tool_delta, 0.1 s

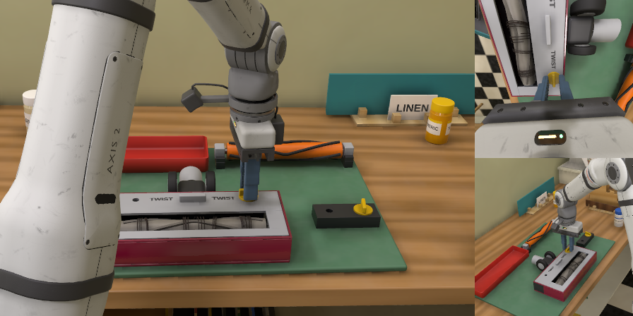R 35 511 872, 0 100 0, -16 0 99, 20. Base. Camera 587, 2 47 88, 100 -3 0

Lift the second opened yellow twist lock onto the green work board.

R500500500500499500514 B500500500
